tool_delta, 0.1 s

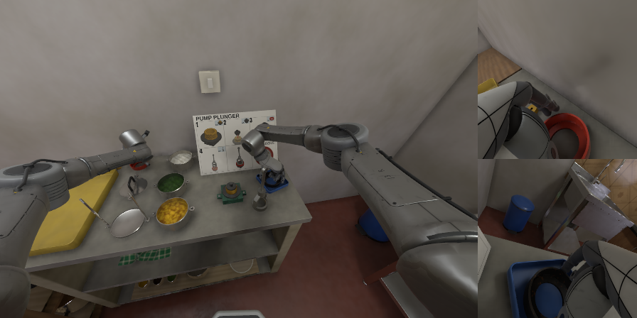R 163 579 533, 0 100 0, 95 0 -31, 59, tips 10 0 134, 16 102 136, 7 48 67, -11 46 60. L -547 573 654, 5 97 24, 98 0 -18, 101, tips 9 8 134, 26 -109 136, 6 -111 135, -11 -43 72. Base. Camera 604, 0 65 76, 100 0 0

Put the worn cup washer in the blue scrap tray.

R500500496500500501503t499497500i500503500m500500500r500499501 L498500508500500500501t500500500i500498500m500500500r500500501 B500500500
